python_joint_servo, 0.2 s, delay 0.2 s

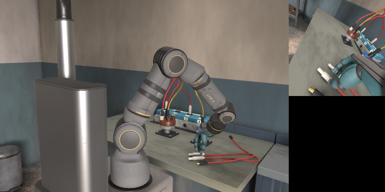R joints 48 21 19 114 34 57 -102, 397 -81 47, -17 6 -98, 58 82 -5, 17, tips 13 25 105, 18 54 105, 3 54 105. Torso joints 519. Base. Camera -478 -504 463, 75 63 -19, 64 -77 1
arm.servo_j([0.832, 0.363, 0.337, 1.987, 0.598, 0.993, -1.782])
arm.gripper.move(0.017)
arm.move_thumb(0.013, 0.025, 0.105)
arm.move_index(0.018, 0.054, 0.105)
arm.move_middle(0.003, 0.054, 0.105)
torso.move(0.519)
base.move(0.000, 0.000, 0.000)

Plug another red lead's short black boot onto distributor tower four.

arm.servo_j([0.830, 0.350, 0.335, 1.987, 0.598, 1.001, -1.762])
arm.gripper.move(0.018)
arm.move_thumb(0.013, 0.024, 0.105)
arm.move_index(0.018, 0.055, 0.105)
arm.move_middle(0.003, 0.055, 0.106)
